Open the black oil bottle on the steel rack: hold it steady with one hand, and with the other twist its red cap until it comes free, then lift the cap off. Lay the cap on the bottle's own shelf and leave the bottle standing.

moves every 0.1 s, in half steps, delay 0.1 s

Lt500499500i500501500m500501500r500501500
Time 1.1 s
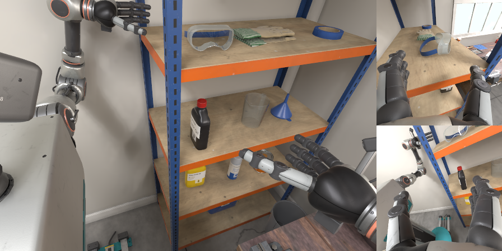C539 R544566317449517584584533544126t500425645i523574647m500574647r477574647e543630237 L467542435598519509507511401126t500576645i523426647m500426647r477426647e386609442

R499502502 L499498490501498503500t500494500i500506500m500506500r500506500
R498504503 L502496472502496508500t500488500i500512500m500512500r500512500
R498508506499502497500 L500494445502492516500t500488500i500512500m500512500r500512500
R497512512501504496500 L499490418501490524500t500490500i500511500m500511500r500511500
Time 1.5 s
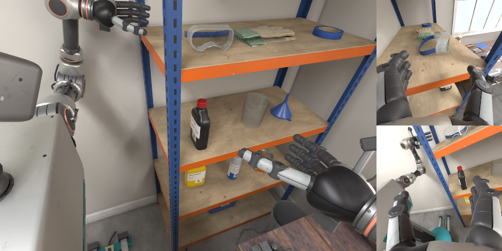C539 R544567319449518584584532544126t500425645i523574647m500574647r477574647e542631237 L467541429596525512509512401111t500566645i523437647m500437647r477437647e384602444

R494516516501506496500 L497490400501488532500t500493500i500511500m500511500r500511500
R494518520 L497492392501486534500t500495500i500511500m500511500r500511500
R493518522499504497500 L498496391501486534500t500494500i500511500m500511500r500511500
R493522524499506497500 L497502392500488536500t500493500i500511500m500511500r500511500
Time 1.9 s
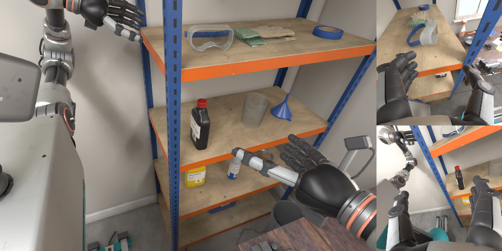C539 R543571323453519586586530541126t500425645i523574647m500574647r477574647e541633239 L466540406585547522516516403091t500559646i523450647m500450647r477450647e382570442

R493526529499506497500t500506500i500494500m500494500r500494500 L497508395497490537500t500492499i500511500m500511500r500511500
R491526532499504497500t500511500i500489500m500489500r500489500 L497512400495490537500t500491499i500505500m500505500r500505500e521360447
R490530537499504497500t500511500i500489500m500489500r500489500 L496522404495492537500t500490500i500505500m500505500r500505500e528380447
R490538544498504499500t500509499i500490499m500490499r500490499 L495534410492496538500t500490500e531402449
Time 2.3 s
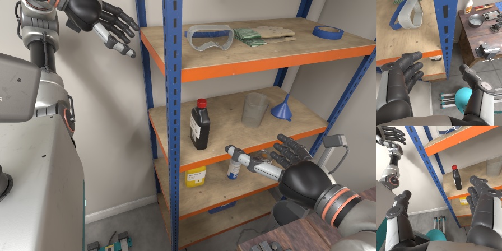C539 R541576329456520587588529538116t500432646i523565647m500565647r477565647e539636240 L465543387570566528520519404075t500551645i523458647m500458647r477458647e383546434

R488546554497504498500t500507499i500489499m500489499r500489499 L494548422490498537500t500501500i500501500m500501500r500501500e532426459
R487552563498504496500t500506500i500496500m500496500r500496500 L494560436490502537500t500491499i500507499m500507499r500507499
R484560571498504496500t500506500i500495500m500495500r500495500 L494572455490506534500t500500499i500501500m500501500r500501500
R483566580498504496500t500502500i500499500m500499500r500499500e469532539 L494580472491508532500t500496500
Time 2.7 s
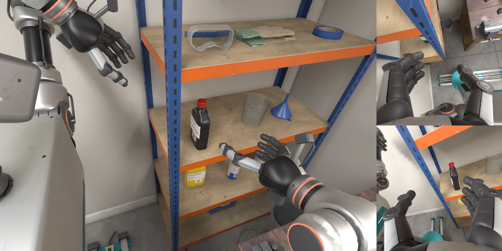C539 R538588343459522588590527535097t500441645i523556647m500556647r477556647e534643246 L462557369546585524515519403063t500544645i523463646m500463646r477463646e392527424

R482570584498504496500t500507501i500492500m500492500r500492500 L496580488491510528500t500494500i500501500m500501500r500501500
R482570584499504494500t500499499i500498500m500498500r500498500 L499576497492510526500t500497500i500499500m500499500r500499500
R484570583501504491500t500503500 L499570502493510524500i500499500m500499500r500499500
R485570581501504488500t500515500i500493501m500493501r500493501 L501562503493508522500e533518522
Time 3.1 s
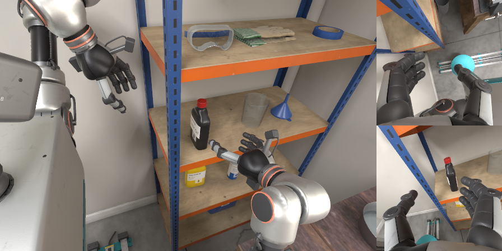C539 R534604361461525589591523533090t500443645i523551647m500551647r477551647e527649255 L462574368529594517505516401061t500541645i523462647m500462647r477462647e398528427

R485570581501504488500t500502500i500501500m500501500r500501500 L503554502491506521500
R485570584503504488500 L506546499491506521500
R485572584504506486500t500495499 L506540494492504519500
R485570584503506485500 L508534491491502518500
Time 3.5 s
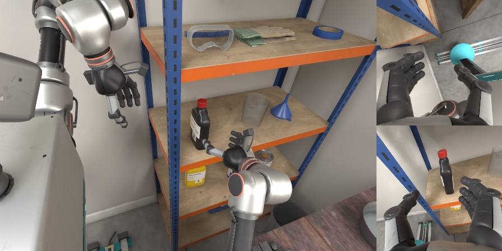C539 R531619380466526590594514531087t500447645i523551647m500551647r477551647e519653263 L462585367515598510499511401062t500541645i523461647m500461647r477461647e406530429

R486568579503506485500 L508526488488502518500
R485566577504506483500 L508520484488500518500
R490554563503506485500 L507516486489500512500
R494534542502506489500 L505510489493500507500
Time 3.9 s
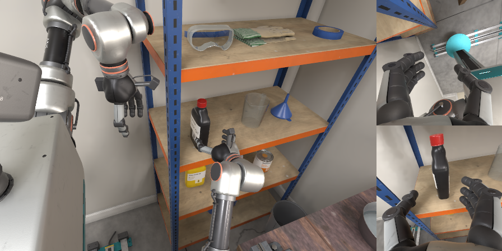C539 R528633396472528592596503528088t500446645i523552647m500552647r477552647e513654272 L464590364502600502498502400062t500541645i523461647m500461647r477461647e413530430

R497518522 L503504492495500504500
R496508509
R501504503
hold
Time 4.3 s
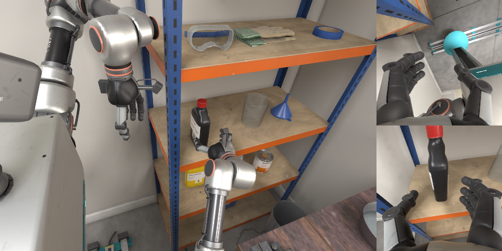C539 R527635399474528592596500527088t500446645i523552647m500552647r477552647e511654273 L464590363500600500498500400062t500541645i523461647m500461647r477461647e414530430

hold
hold
R499500502t500503500i500499500m500499500r500499500 L500500500499506502500
R496506517503498499500t500506500i500495500m500495500r500495500 L500500500499540502500
R493512536504494501500 L500500500500578500500e522520514
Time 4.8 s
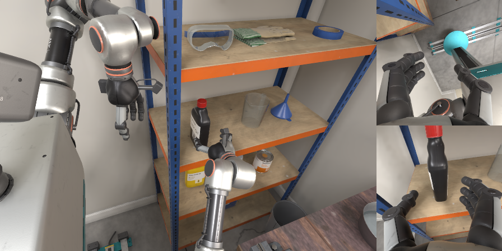C539 R527635400474528593596500527087t500447645i523552647m500552647r477552647e511654274 L464590363500600500492500400062t500541645i523461647m500461647r477461647e415531431

R487516559506494502500i500499500m500499500r500499500 L502500501500596500500
R482518574506494502500t500515499i500494500m500494500r500494500e496468550 L501500503500600500500
R478514577504496501500t500501500i500498500m500498500r500498500e512456544 L499500502500600500500
R476510568502498501500t500506500i500494500m500494500r500494500e521452538 L498500499500598500500
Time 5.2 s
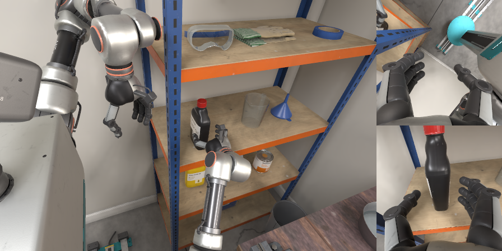C539 R525638411470524592595500531077t500453645i523548647m500548647r477548647e510650281 L464590363500600500436500424062t500541645i523461647m500461647r477461647e419534433

R481508554t500495500i500498500m500498500r500498500e518458531 L501500498500598500500
R487504542t500501500i500495500m500495500r500495500e512464525 L500500500500600500500
R494502527t500511499i500495500m500495500r500495500e505476518 L500502500499600502500
R494500516t500525496i500488499m500488499r500488499 L500502500499592502500
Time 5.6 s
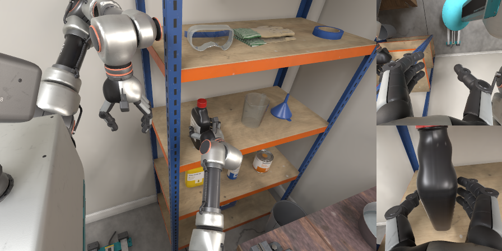C539 R520640424468523592595500532069t500455645i523542647m500542647r477542647e514639289 L464590363500600500400500498062t500541645i523461647m500461647r477461647e425540436

R496500507t500503500i500498500m500498500r500498500 L500500500500556500500
Rt500494501i500502500m500502500r500502500 L500500500500520500500
Rt500490501
Rt500498500i500497500m500497500r500497500 L500500500
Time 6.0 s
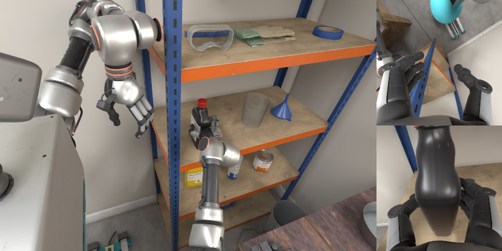C539 R519640426469523592595500532060t500461645i523539646m500539646r477539646e514639290 L464590363500600500405500532062t500541645i523461647m500461647r477461647e426542437

Rt500499500i500495500m500495500r500495500
hold
Ri500495500m500495500r500495500
R500500500t500507500i500497500m500497500r500497500
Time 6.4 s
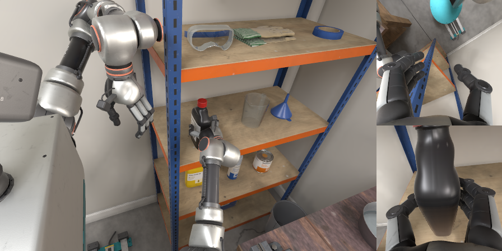C539 R520640426469523592595500532060t500459645i523537647m500537647r477536647e514639290 L464590363500600500405500532062t500541645i523461647m500461647r477461647e426542437

Rt500523495i500489498m500489498r500489498
Rt500536488i500483496m500483496r500483496
Rt500537486i500480495m500480495r500480495
Rt500538485i500477494m500477494r500477494
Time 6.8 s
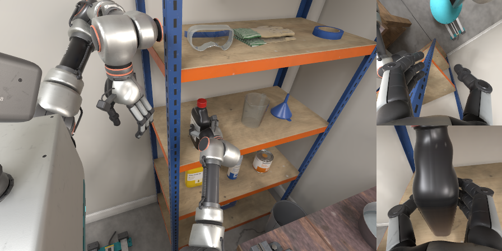C539 R519640426469523592595500532050t500465644i523533646m500533646r477533646e514639290 L464590363500600500405500532062t500541645i523461647m500461647r477461647e426542437

Rt500537486
hold
hold
hold
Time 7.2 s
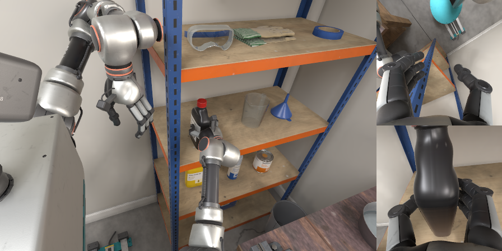C539 R519640426469523592595500532049t500466644i523532646m500533646r477532646e514639290 L464590363500600500405500532062t500541645i523461647m500461647r477461647e426542437

R501492498 L500500500500542500500e514512504
R502486497 L500500500500576500500
R502476489 L503500499500556500500
R505470474 L499500497500520500500
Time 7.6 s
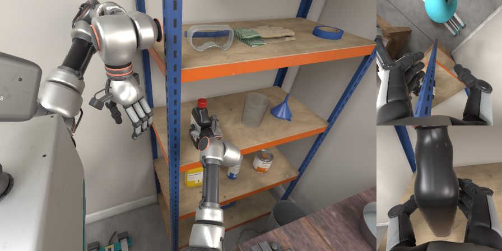C539 R520639425469523592595500532049t500466644i523532646m500533646r477532646e514639289 L464590364500600500421500562062t500541645i523461647m500461647r477461647e428544438

R508470445
R513478420500496500500
R515488402500494500500
R514494396502494501500
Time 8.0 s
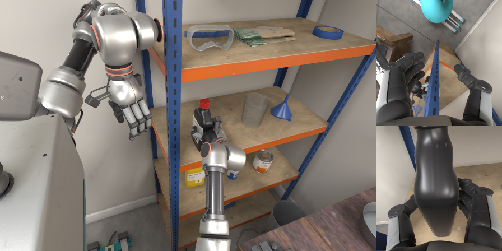C539 R522635412468524592594500533049t500466644i523532646m500533646r477532646e520645276 L464590363500600500424500565062t500541645i523461647m500461647r477461647e428544438

R506498393502492501500
R494496393502488501500
R483496395500484500500e521518411
R471496399500482500500e518512416
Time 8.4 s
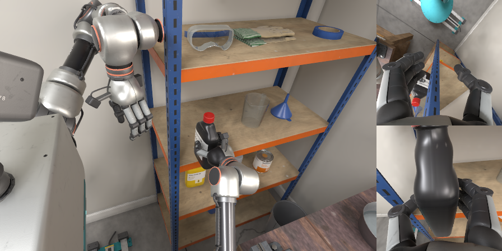C539 R523635392463523590593500538049t500466644i523532646m500533646r477532646e523650261 L464590363500600500424500564062t500541645i523461647m500461647r477461647e428544438

R456496406502478501500e509510425
R440496417502474501500e503510437
R424496430500472500500e501508455
R412498444500470500500e497508472
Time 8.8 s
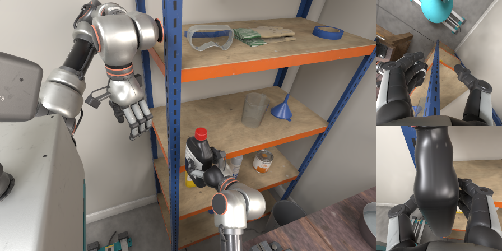C539 R512635370449523583585500553049t500466644i523532646m500533646r477532646e525654242 L464590363500600500423500564062t500541645i523461647m500461647r477461647e428544438

R403496462500470500500e494506491
R400496474500468500500
R395496485502468501500 L500500500
R395498495502470501500
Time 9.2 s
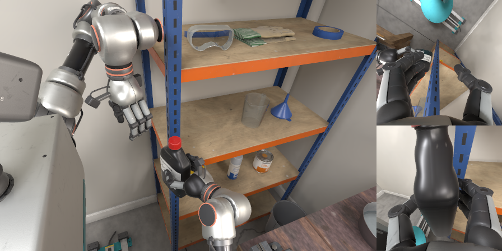C539 R494635362434524571573500568049t500466644i523532646m500533646r477532646e524655242 L464590363500600500423500564062t500541645i523461647m500461647r477461647e429544438

R397496504499472502500
R407498506500474500500
R432496505500480500500
R457496503500488500500
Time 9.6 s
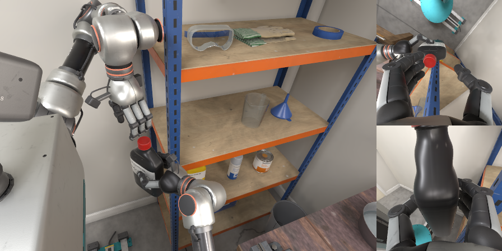C539 R472635362420523556558500582049t500466644i523532646m500533646r477532646e521656250 L464590363500600500423500564062t500541645i523461647m500461647r477461647e429544437

R480498501
R493498500
hold
R498496499
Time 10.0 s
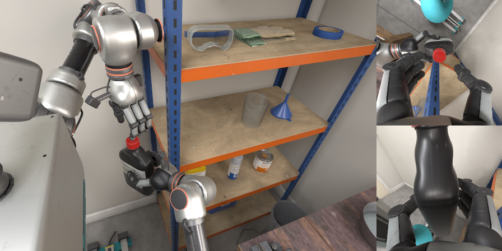C539 R466635362418523552553500585049t500466644i523532646m500533646r477532646e520656254 L464590363500600500423500564062t500541645i523461647m500461647r477461647e429544437

hold
hold
L500524500t500497500i500503500m500503500r500503500
L499550502t500495500i500505500m500505500r500505500
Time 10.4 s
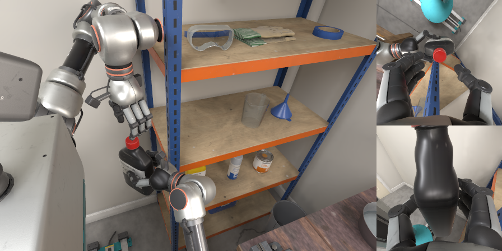C539 R465635362418523552553500585049t500466644i523532646m500533646r477532646e520656254 L464590363500600500423500564062t500541645i523461647m500461647r477461647e429544437

L499562502
L499560502t500495500i500505500m500505500r500505500e511526509
L497544501i500502500m500502500r500502500
L498526499t500487498i500507499m500507499r500507499
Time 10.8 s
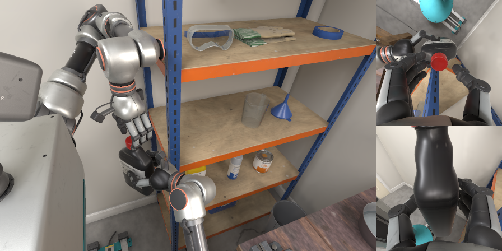C539 R465635363418523552553500585049t500466644i523532646m500533646r477532646e520656254 L464602364500600500423500564053t500536645i523466647m500466647r477466647e430549439

Lt500498500i500501500m500501500r500501500
Lt500490498i500506499m500506499r500506499
Lt500499500i500502500m500502500r500502500
L500500500t500496500i500505500m500505500r500505500
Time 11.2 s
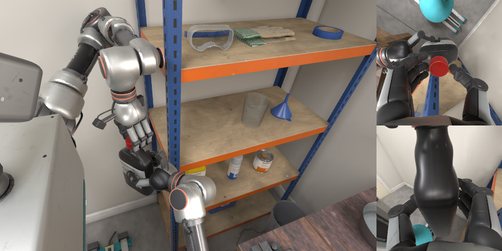C539 R465635362418523552553500585049t500466644i523532646m500533646r477532646e520656254 L464606364500600500423500564040t500529644i523471646m500471646r477471646e431550440

Lt500497501i500504500m500504500r500504500
Li500504500m500504500r500504500
Lt500502500i500504500m500499500r500504500
Lt500502500i500504500r500504500
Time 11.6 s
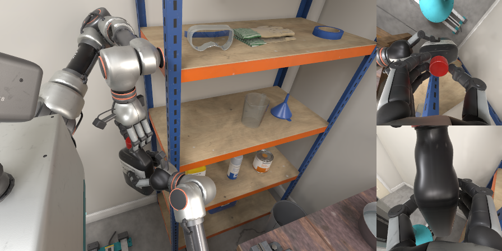C539 R465635362418523552553500585049t500466644i523532646m500533646r477532646e520656254 L464606364500600500423500564036t500527645i523475646m500473647r477475646e431550440

Li500504500r500504500
Li500504500r500504500
Li500504500r500504500
Li500504500r500504500
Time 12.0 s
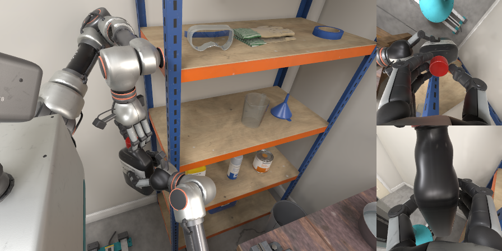C539 R465635362418523552553500585049t500466644i523532646m500533646r477532646e520656254 L464606364500600500423500564039t500529645i523479646m500472647r477479646e431550440

Li500504500r500504500
Li500504500r500504500
Li500504500r500504500
Li500504500r500504500
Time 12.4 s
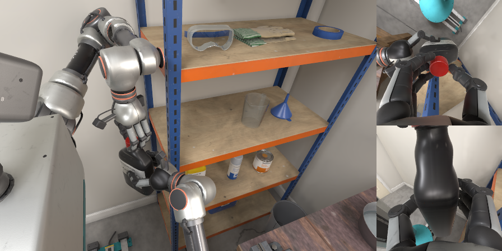C539 R465635362418523552553500585049t500466644i523533646m500533646r477532646e520656254 L464606364500600500423500564039t500529645i523483646m500472646r477484646e431550440

Li500499500r500504500
Li500499500r500504500
R501496498502498501500 Lr500504500
Lr500504500
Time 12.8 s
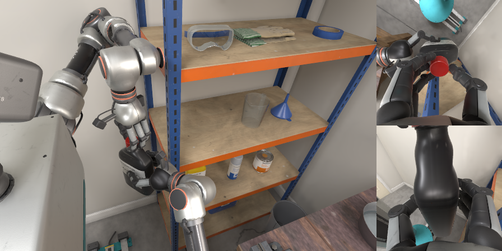C539 R465635362418523552553500585049t500466644i523533646m500533646r477532646e520656254 L464606364500600500423500564039t500529645i523484647m500472646r477488646e431550440

Lr500505500
Lr500505500
Lr500505500
Lt500490497i500506498m500505499r500505497
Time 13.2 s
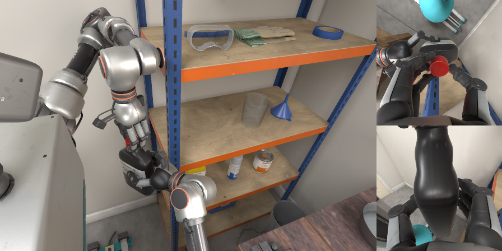C539 R465635362417523551552500585049t500466644i523532646m500533646r477532646e520656254 L464606364500600500423500564039t500529645i523484647m500472646r477492647e431550440

Lt500482495i500509497m500510498r500508496
Lt500481493i500510496r500508495
L500500500500494500500t500479492i500512495m500511497r500509495
L500500500500458500500t500477490i500514494m500514496r500511494
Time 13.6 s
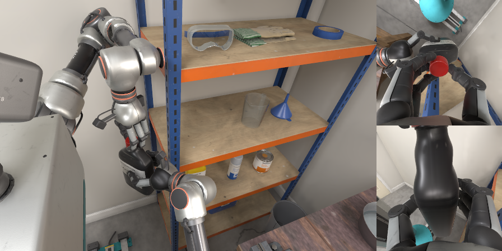C539 R465635362417523551552500585049t500466644i523532646m500533646r477532646e520656254 L464606364500600500423500564034t500525644i523485646m500474646r477494646e431550440

L498498499500418500500t500477491r500510495
R498498499499502502500 L498498499502400501500t500474489i500515494m500517495r500509496e490480493
R498498499t500535487i500477494m500477494r500477494 L501498498503396499500t500471487i500515494m500520494r500511495
R500498500500504500500 L501498498501394498500t500468484i500515493m500522493r500514494
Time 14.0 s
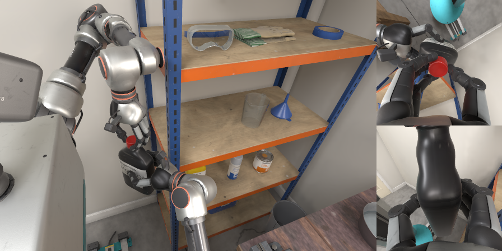C539 R465635362416523550551500586049t500467643i523533647m500533647r477533647e520656254 L464606364499600500402499521033t500524643i523488645m500473646r477496644e429547439

L500498500500394500500i500516493r500513494e481480492
L498498499500394500500t500467484i500518492m500523493r500514494
L498498499501396498500m500523492e485480490
L500498500501396498500
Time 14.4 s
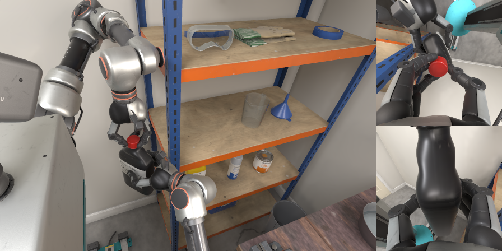C539 R465635363417523551553501585049t500467643i523533646m500533647r477533647e520656254 L464606364500600500422500438033t500523643i523487646m500473646r477497645e424541436

R501498498 L500498500500398500500
L500498500500398500500e483478489
L500498500500398500500
L500498500500398500500
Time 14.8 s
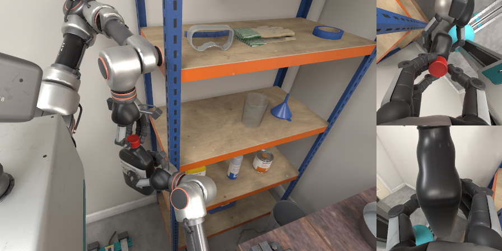C539 R465635363417523551553501585049t500467643i523534647m500533647r477533647e520656254 L464606364500600500487500401032t500523643i523488646m500473646r477497645e421536434

L500498500500398500500e481474485
L498498499501398498500
L498498499501398498500m500524492r500512494e482474481
L500498500500398500500
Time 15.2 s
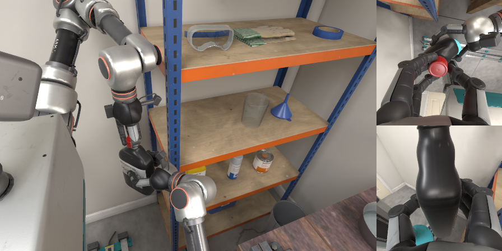C539 R465635363417523551553501585049t500467643i523533647m500533647r477533647e520656254 L464606364500600500560500420032t500523643i523488646m500473646r477497645e416530430

L500498500500396500500
L500498500503396499500
L498498499503398499500e478468468
L498496499500398500500
